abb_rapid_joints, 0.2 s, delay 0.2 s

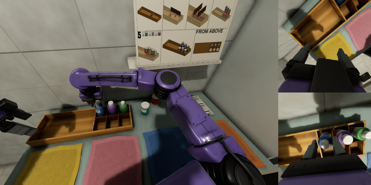R joints 107 7 82 72 -50 -106 -68, 565 24 935, 20 -6 -98, -26 -97 0, 50. L joints 152 57 41 103 -24 -94 -5, 492 275 1013, 11 -24 -97, -90 -43 0, 94. Torso joints 635. Base. Head -25 42. Camera 126 -35 1357, 67 -31 -67, -42 -91 0
T_ROB_R: MoveAbsJ [107.3,6.8,81.6,71.8,-50.1,-105.8,-67.7], vmax, fine, tool0;
T_ROB_R: g_MoveTo 50.3;
T_ROB_L: MoveAbsJ [151.9,57.1,40.9,102.6,-23.8,-94.0,-5.3], vmax, fine, tool0;
T_ROB_L: g_MoveTo 94.0;
Set_torso [634.6];
Set_base [0.0,0.0,0.0];
Set_head [-25.0,41.9];

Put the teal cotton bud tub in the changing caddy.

T_ROB_R: MoveAbsJ [108.2,6.9,81.7,72.6,-49.2,-106.2,-66.9], vmax, fine, tool0;
T_ROB_L: MoveAbsJ [152.0,57.2,40.9,102.7,-23.8,-94.0,-5.3], vmax, fine, tool0;
